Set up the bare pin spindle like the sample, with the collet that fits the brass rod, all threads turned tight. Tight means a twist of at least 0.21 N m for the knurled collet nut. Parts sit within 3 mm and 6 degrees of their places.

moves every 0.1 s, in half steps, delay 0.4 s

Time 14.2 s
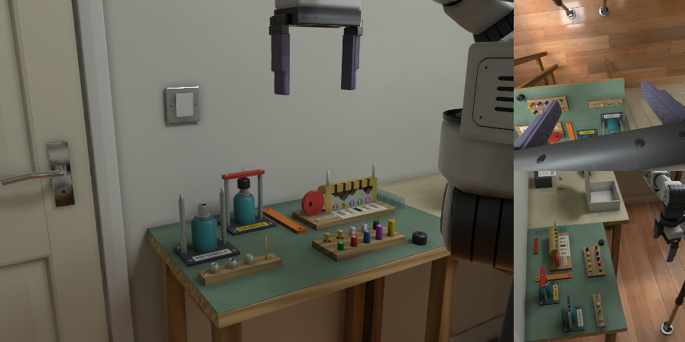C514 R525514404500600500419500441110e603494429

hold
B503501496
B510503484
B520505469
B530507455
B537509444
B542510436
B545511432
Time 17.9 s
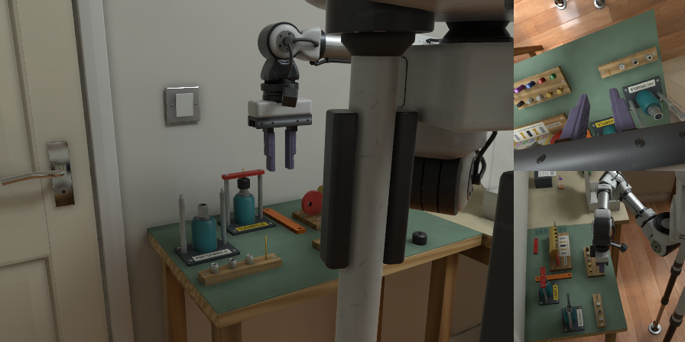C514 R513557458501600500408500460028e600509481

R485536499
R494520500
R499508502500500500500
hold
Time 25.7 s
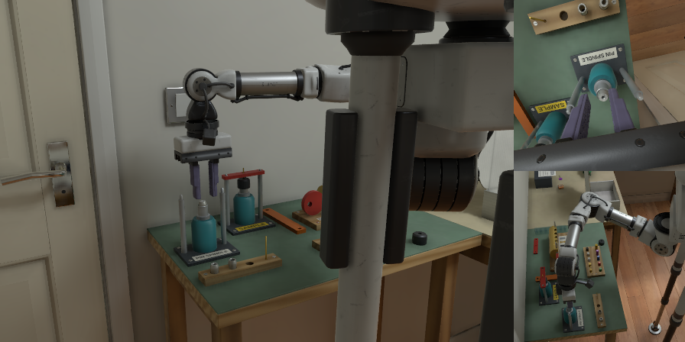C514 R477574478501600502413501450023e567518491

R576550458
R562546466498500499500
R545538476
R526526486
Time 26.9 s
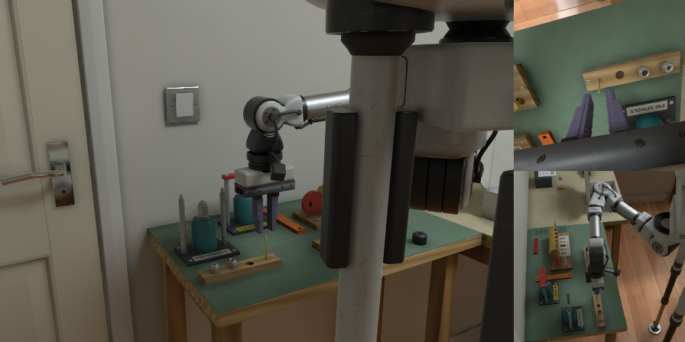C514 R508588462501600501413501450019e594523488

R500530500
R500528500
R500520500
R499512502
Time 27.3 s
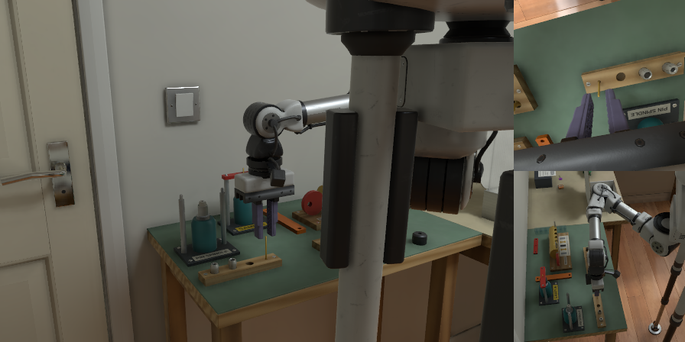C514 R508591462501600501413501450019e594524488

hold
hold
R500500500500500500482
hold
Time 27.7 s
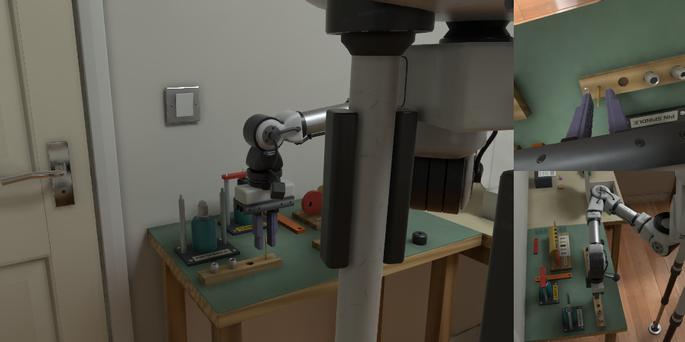C514 R508597462501600501413501450019e593527489

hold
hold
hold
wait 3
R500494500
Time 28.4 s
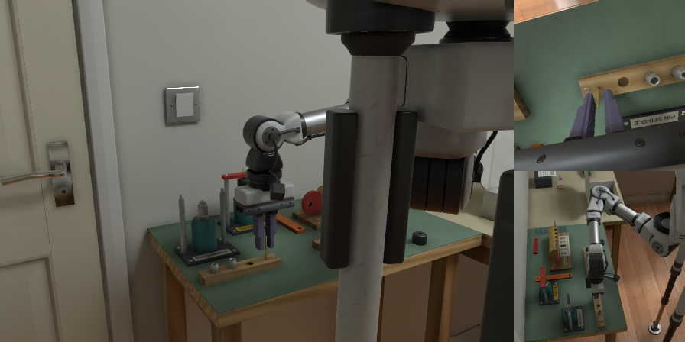C514 R507597462501600501413501450006e593527489

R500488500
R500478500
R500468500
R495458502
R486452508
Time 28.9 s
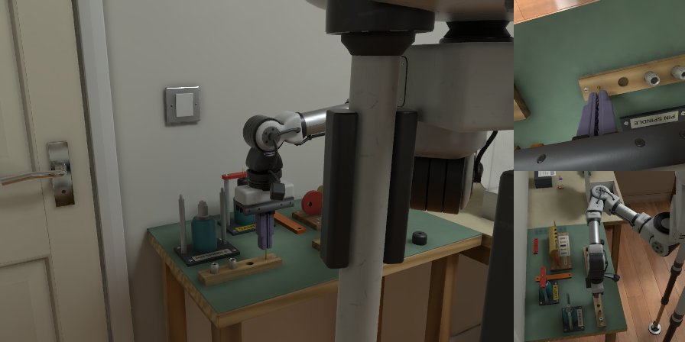C514 R507597462501600501413501450002e593527489

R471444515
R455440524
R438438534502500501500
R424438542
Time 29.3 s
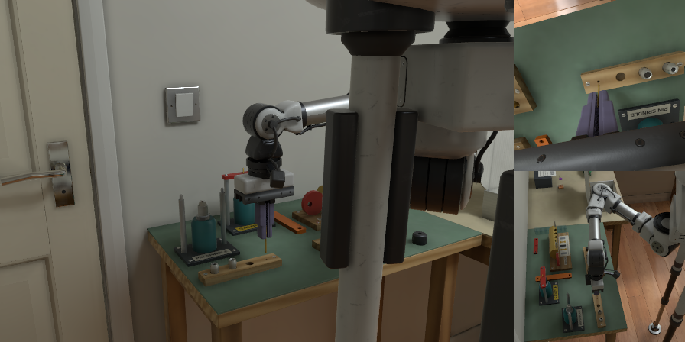C514 R507590462500600501413501450003e594524488

R416440548
R416448548
R425462540
R439478533
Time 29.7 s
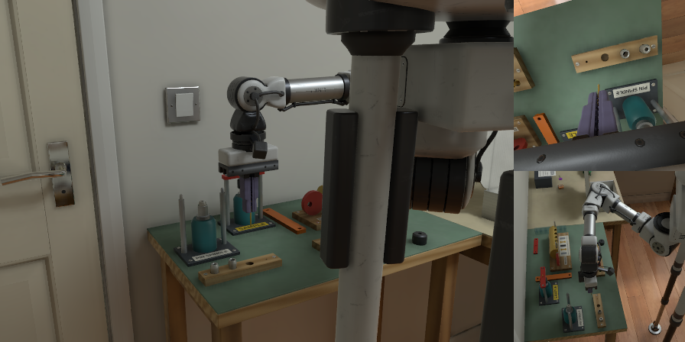C514 R498577467501600501413501451002e586518489

R459498523
R477510515502500501500
R489514507
R497512503501500503500
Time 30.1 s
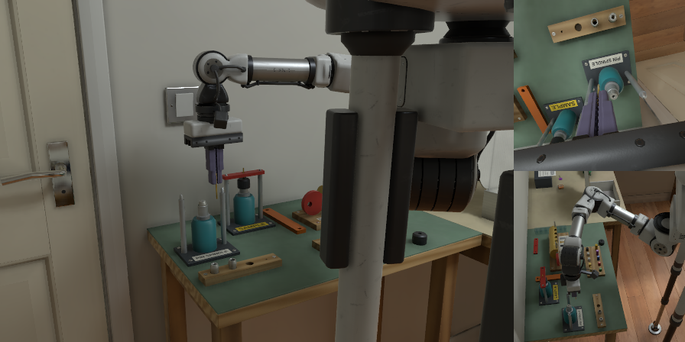C514 R480566476501600501413501451002e570514490

R500508500
hold
hold
hold
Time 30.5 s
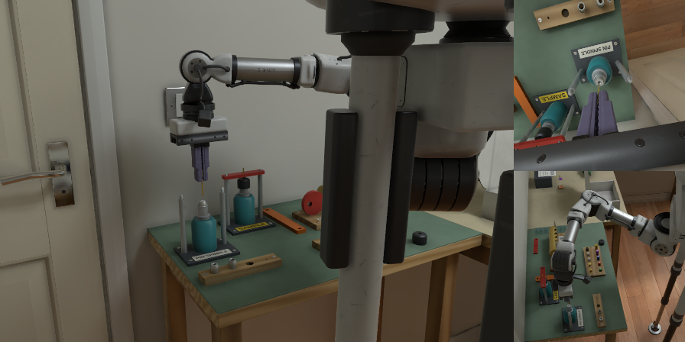C514 R474566480500600502413501451002e564515490

R500500500
R500502500
R500504500
R500506500
R500508500
R500508500
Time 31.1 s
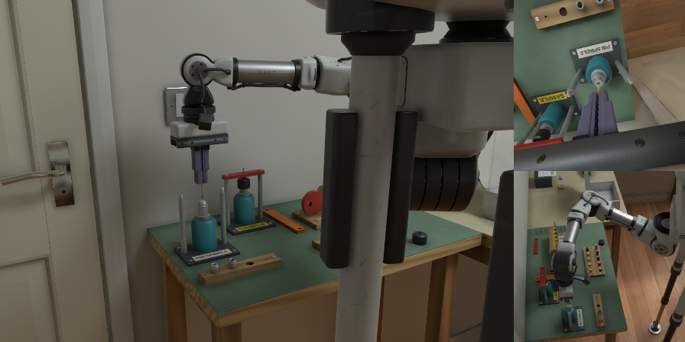C514 R474568480499600502413501451002e564515490

R500510500
R500514500
R500516500
R500516500
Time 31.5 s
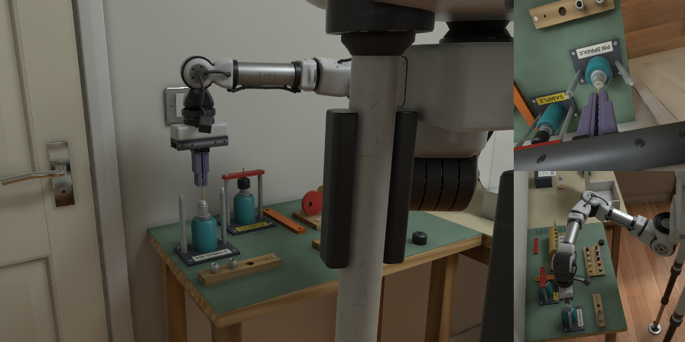C514 R474569480499600502413501451002e565516491

R500518500
R500518500
R500514500
R500510500
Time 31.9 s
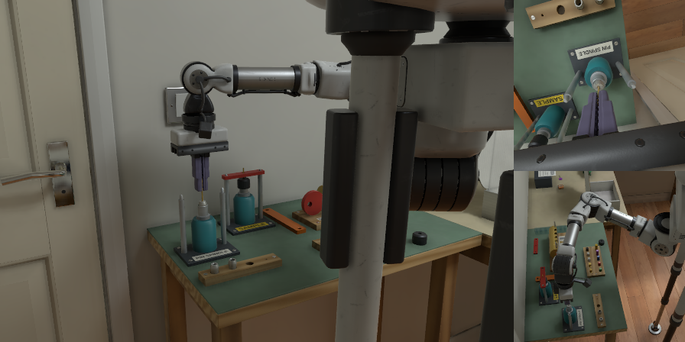C514 R474572480499600502413501451002e565517491

R500506500
hold
hold
hold
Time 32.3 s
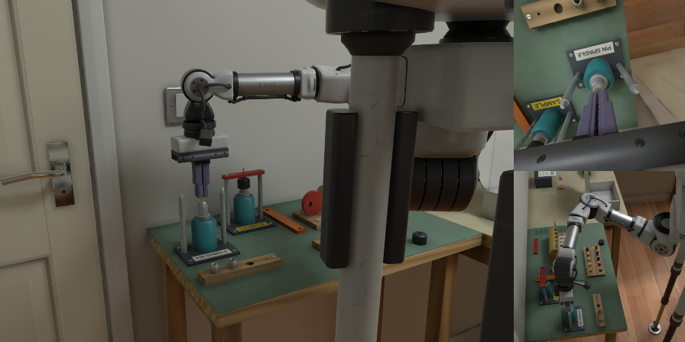C514 R474575480499600502413501450002e565519492

R500500500501500498515
hold
hold
hold
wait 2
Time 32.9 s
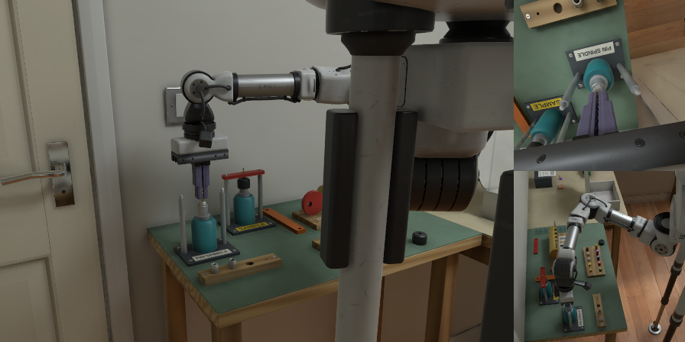C514 R474576480500600503413501450002e564519492

hold
hold
R500492500
R502484501500500500529
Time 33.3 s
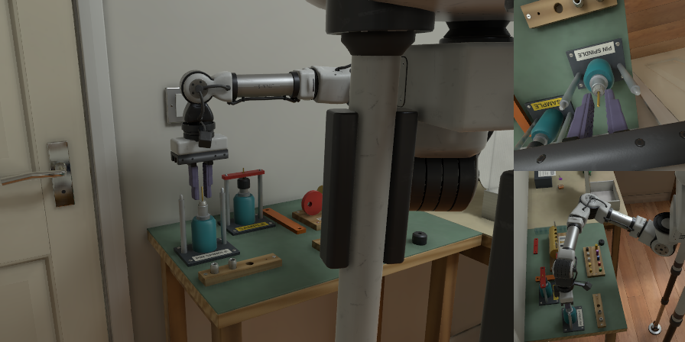C514 R474576480500600503413502450017e564519492

R510472502
R521462501500502500500
R544462502500504500500
R569472504500504500500
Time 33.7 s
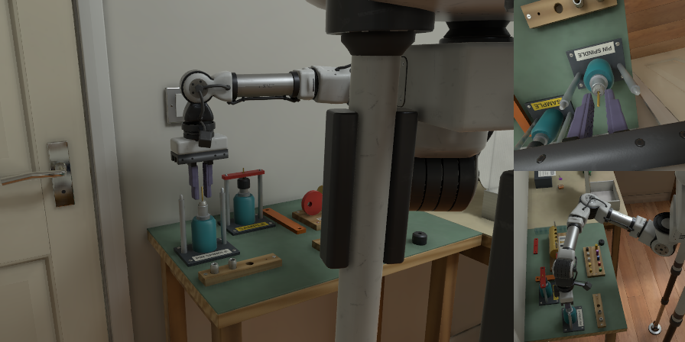C514 R474575480500600503413501450017e564519491

R590490506500504500500
R605506505498506499500
R611514505498508499500e614506474
R613518506500506500500
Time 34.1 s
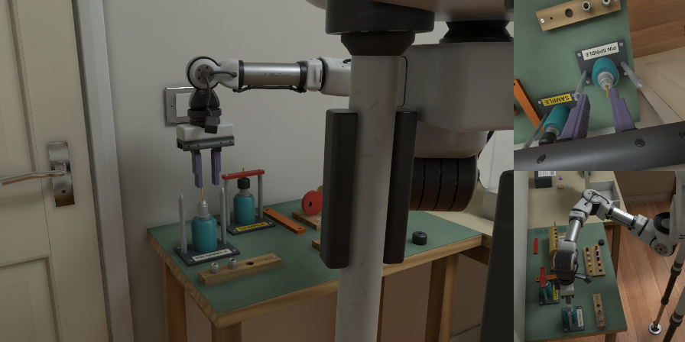C514 R477569480500600503413501451028e569515490

R614520504500506500500
R614518504498508499500
R613518506498508499500
R613520506498506499500
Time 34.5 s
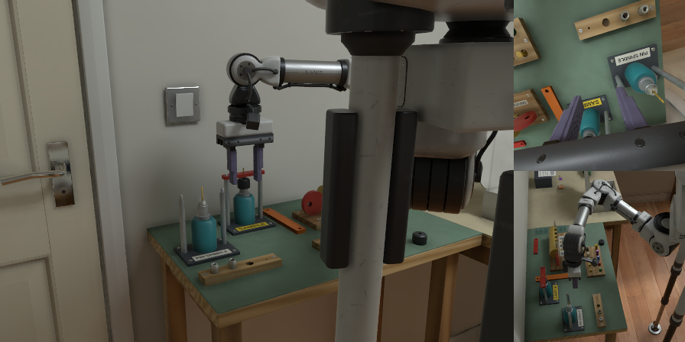C514 R500568482500600502410501456046e591516487

R613520506501506498500
R611518505501506498500
R611518505498506499500
R612520508498506499500
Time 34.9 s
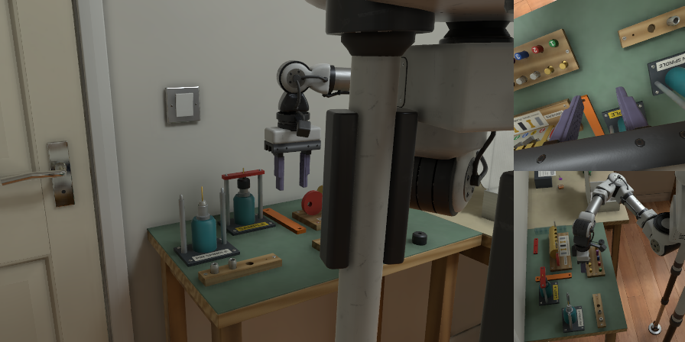C514 R522572483499600502408500460046e617521476

R613520506501506498500
R611520505501508498500e558522398
R609524506498508499500
R606530508498506499500
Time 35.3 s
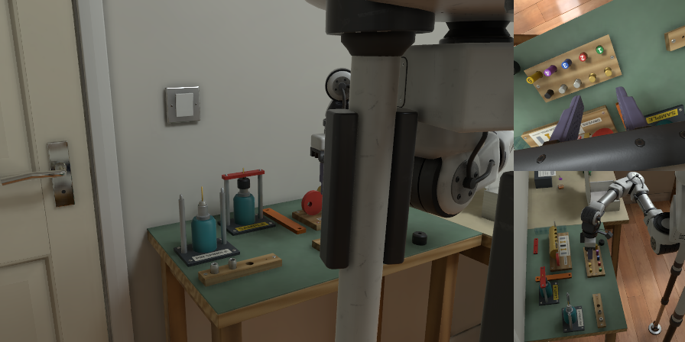C514 R550576485499600501407500465046e637529459

R598538507501506498500
R584542504501506498500
R561542503
R540538502
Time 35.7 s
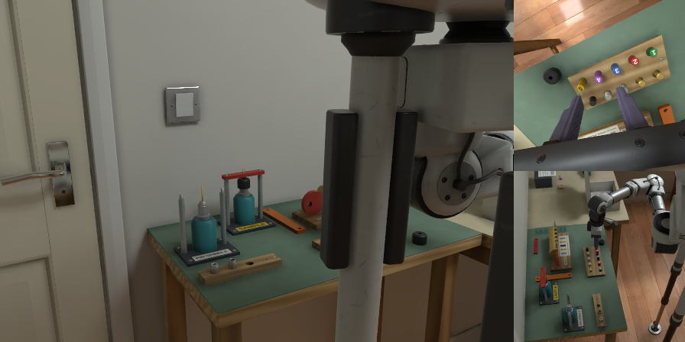C514 R575581486500600501405500469046e651535437

R521528501
R506518500
R500508500500502500500
hold
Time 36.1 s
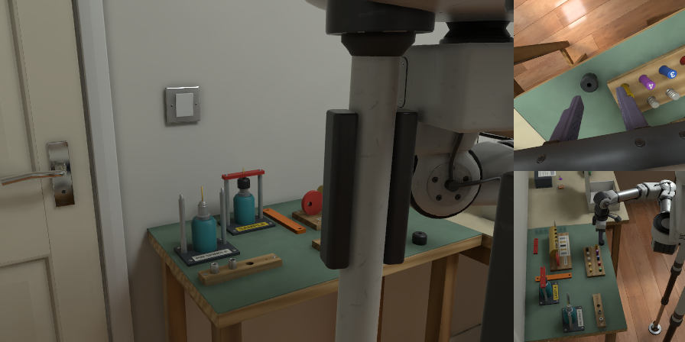C514 R592589487500600500404500473046e655543421

hold
R500506500
R502516501
R502526501
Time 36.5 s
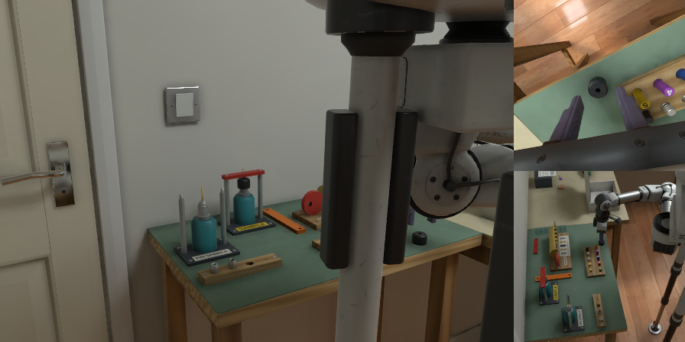C514 R596594487500600500404500473046e656545419

R502532501
R502534501
R502532501
R500522500
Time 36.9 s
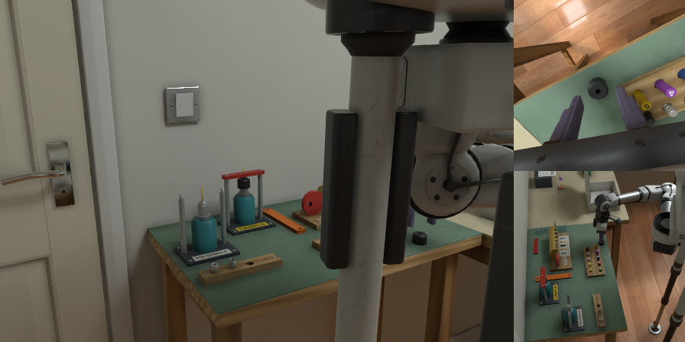C514 R596596487500600500404500473046e656546419

R500514500
hold
hold
hold
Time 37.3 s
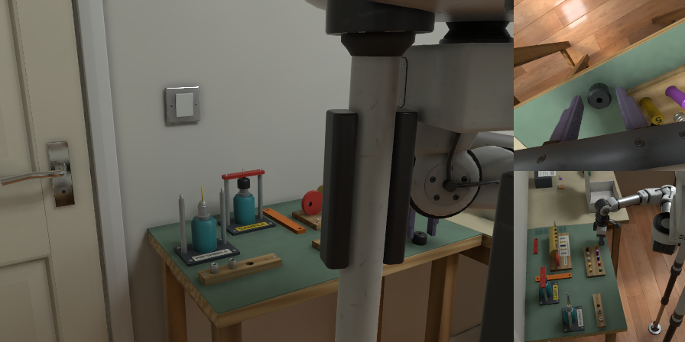C514 R596603487500600500404500473046e656549418

R500500500500500500460
R500500500500500500460
R500500500500500500460
R500500500500500500461
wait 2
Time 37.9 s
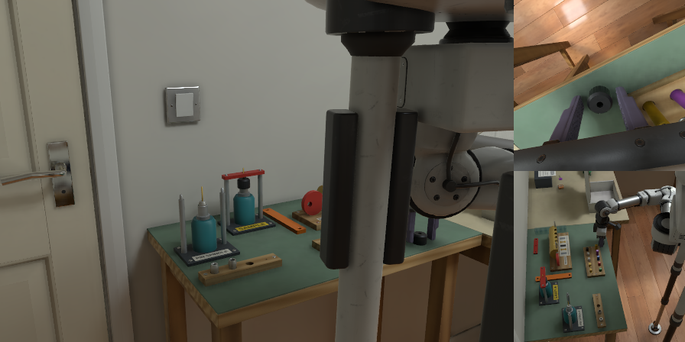C514 R596605487500600500404500473046e656550418

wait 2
R496492499
R492480499500498500500
R481458499501494498500
R467438498500490500500
R450424496500484500500
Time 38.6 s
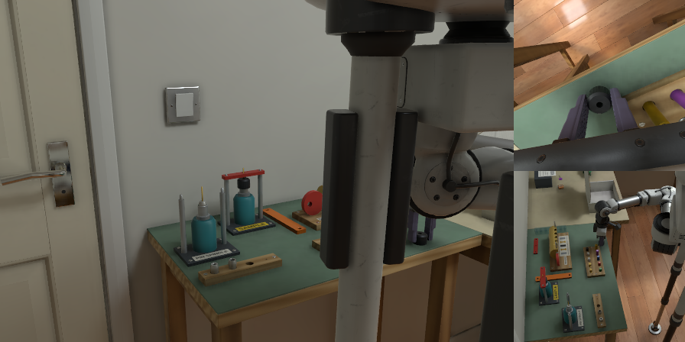C514 R596605487500600500404500473031e656550418

R436418495500480500500
R421426494500476500500
R408442494500472500500
R398460494500468500500
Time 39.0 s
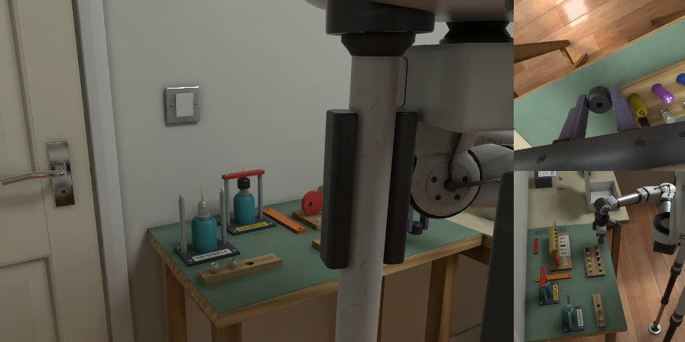C514 R592596487501600501405501470031e655545422

R390474493500466500500
R385480493500464500500
R382482494499464502500
R382482494499466502500
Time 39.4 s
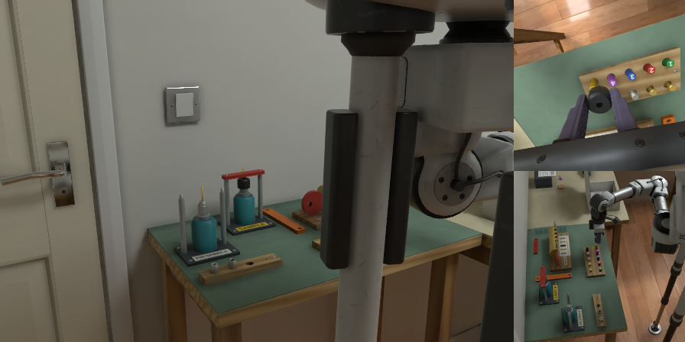C514 R575581486501600501412501453031e651535437

R383484493500466500500
R383484493500464500500
R383482493500464500500
R383482493500464500500
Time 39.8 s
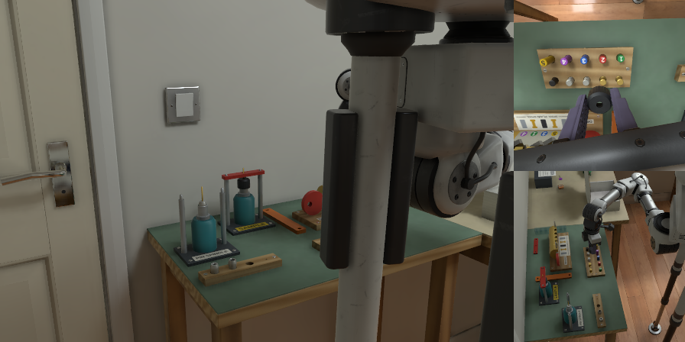C514 R550575484501600501427501431031e637529460

R383482493500464500500
R382482494499464502500
R382482494499464502500
R383484493500464500500
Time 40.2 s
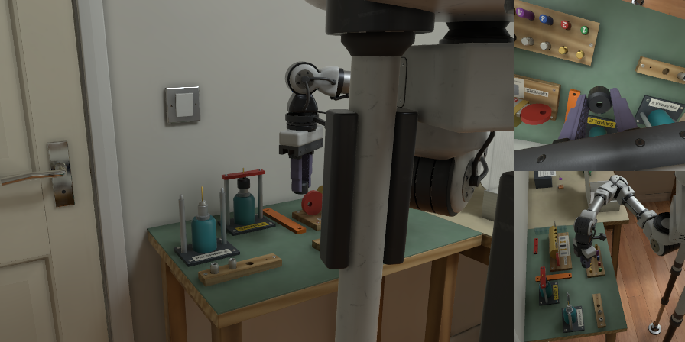C514 R528572483501600501445501416031e614525479

R387486494502466501500
R405490497501472503500
R426496498499478502500
R453502500500486500500
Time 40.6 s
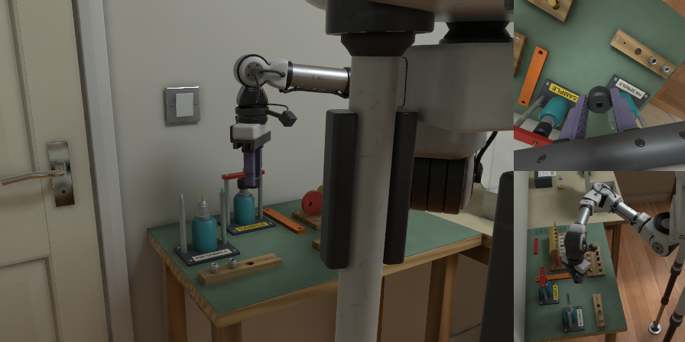C514 R498568481501600501473501404031e588522490

R477506500500492500500
R491502501
hold
R500500500
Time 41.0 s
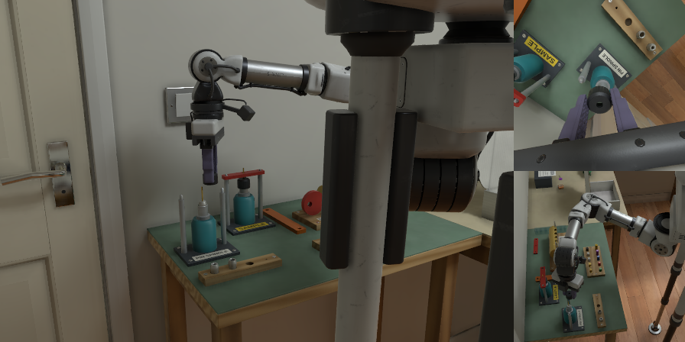C514 R477566479501600501495501400031e566521492

hold
hold
hold
R502504501502498501500
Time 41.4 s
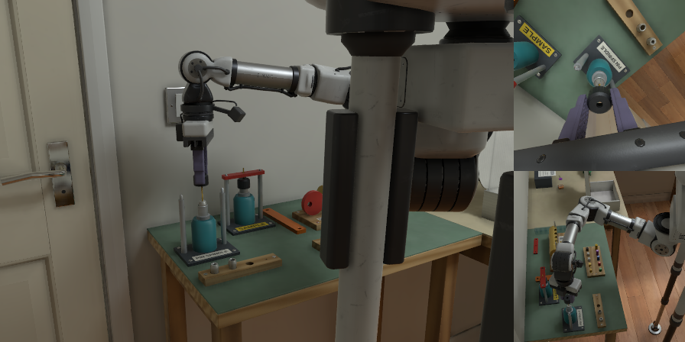C514 R474566479501600501498501400031e563521492

R502510501502496501500
R500516500500496500500
R500522500
R500528500
R500530500
R500528500
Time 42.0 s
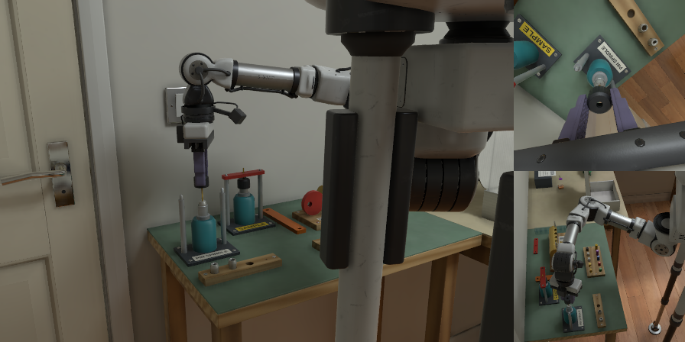C514 R474568479501600502500502400031e563522492

R500526500
R500522500
R500516500
R500512500
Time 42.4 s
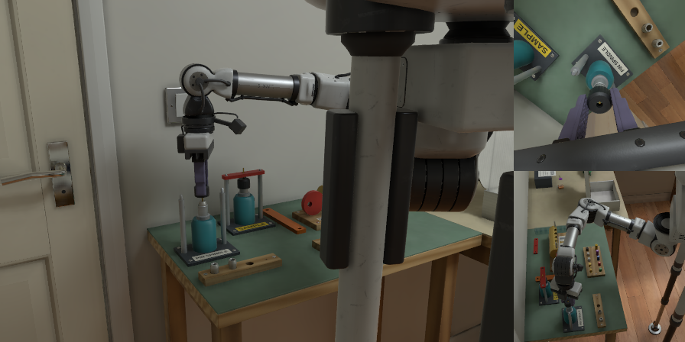C514 R474573479501600501501501400031e563525493

R500510500
R500506500
R500504500500504500500
R500504500500524500500
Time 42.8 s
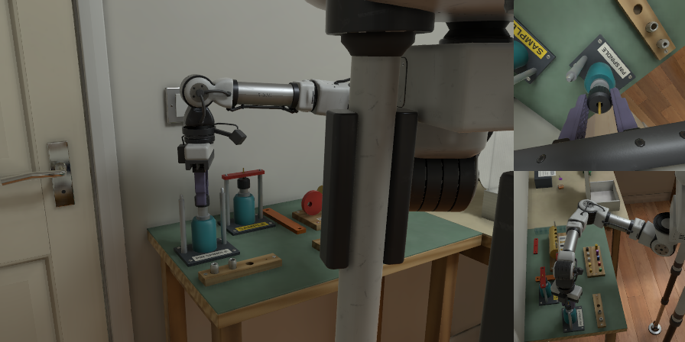C514 R474578479501600501501501400031e564527493

R500506500500550500500
R500506500500582500500
R500506500500608500500
R500506500500618500500
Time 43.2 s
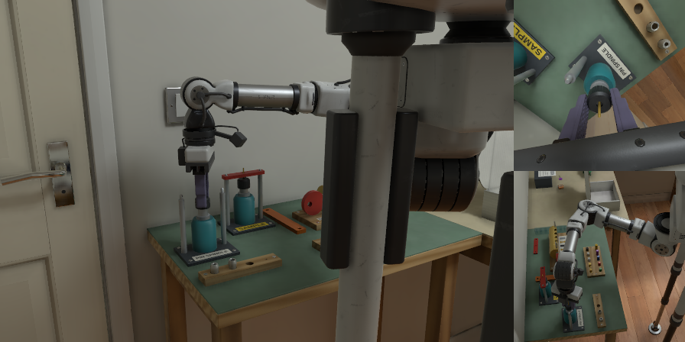C514 R474579479501600501500501400031e564528493

R500506500500620500500
R500506500500620500500
R500506500500620500500
R500506500500620500500
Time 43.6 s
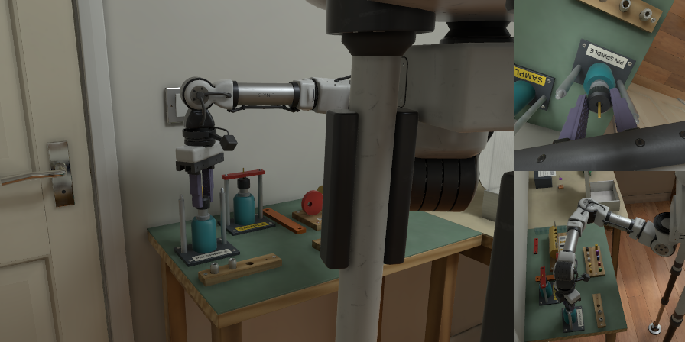C514 R474579479501600501446502416031e564525493

R500506500500622500500
R500506500500622500500
R500506500502620501500
R500506500502620501500e500500500
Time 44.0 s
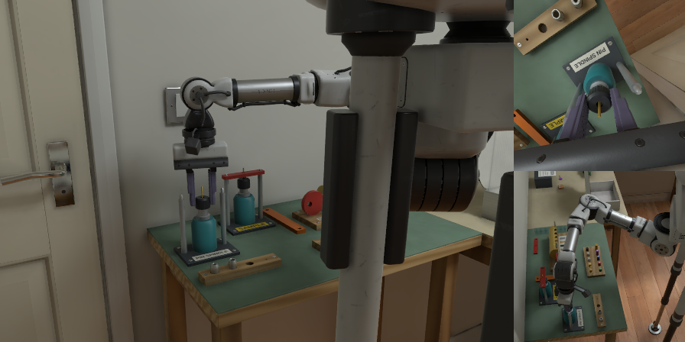C514 R474579479501600501401501489031e564520492

R500506500500620500500
R500506500500620500500e499494497
R500506500500620500500e499508502
R500506500500620500500
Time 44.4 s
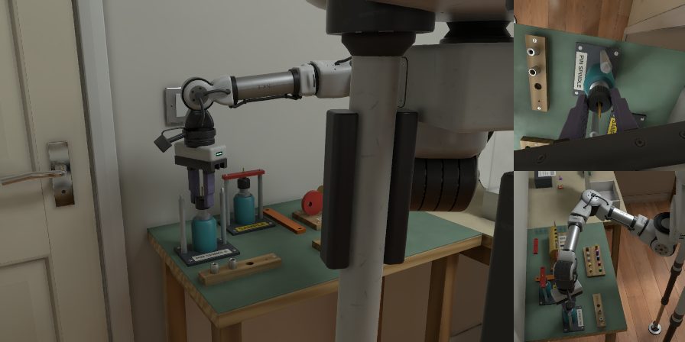C514 R474579479500600501429500571031e564513490

R500506500500622500500e499504502
R500506500500622500500e500510504
R500506500500620500500
R501506498500620500500e500502500
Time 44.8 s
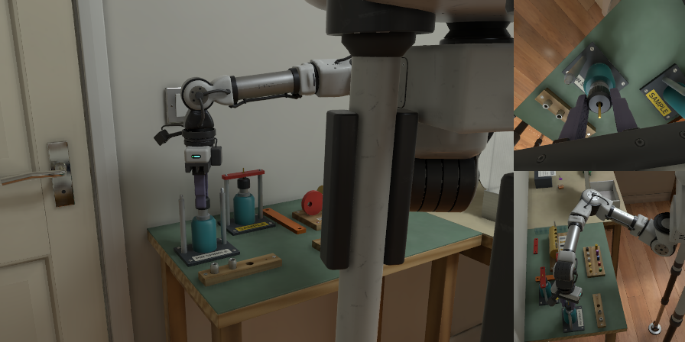C514 R474579479500600501510499599031e564514490

R501506498500620500500e499508502
R501506498500620500500
R501506498500620500500e499504502
R501506498500620500500e499510504
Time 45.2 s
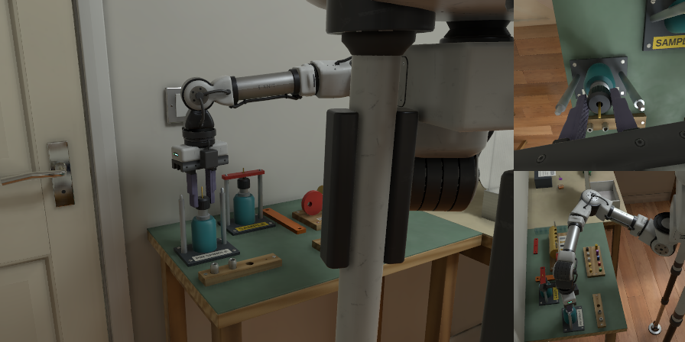C514 R474579479500600501584499554031e564513490

R501506498500616500500
R499506497500596500500
R499506497500570500500
R498506499500538500500
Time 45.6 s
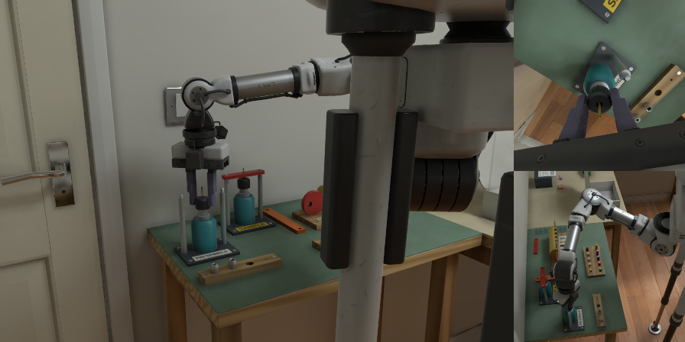C514 R474579479501600502595500468031e564514490

hold
hold
R498506499500500500510
hold
